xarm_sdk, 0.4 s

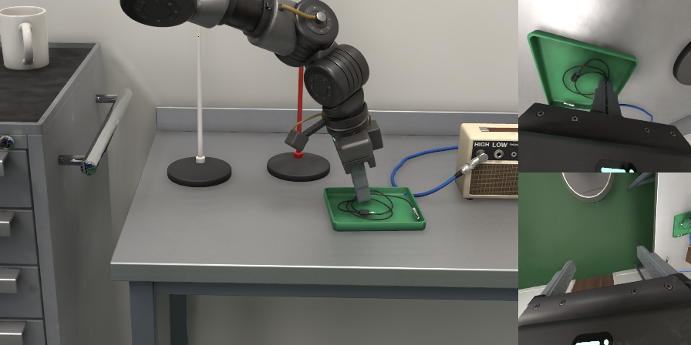R 451 72 468, 0 0 -100, 0 100 0, 110. L 556 589 22, 25 15 -96, -12 99 12, 1. Camera 402 -658 579, -1 92 -39, 100 1 1
right.set_servo_cartesian([451.1, 72.5, 468.2, -180.0, 0.0, -179.9])
right.set_gripper_position(850)
left.set_servo_cartesian([556.1, 589.5, 22.2, 173.0, 15.5, -175.0])
left.set_gripper_position(6)

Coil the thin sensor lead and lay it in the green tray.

right.set_servo_cartesian([450.9, 72.5, 468.3, -180.0, 0.0, -179.9])
left.set_servo_cartesian([553.5, 589.6, 21.9, 173.9, 11.7, -176.7])
left.set_gripper_position(0)
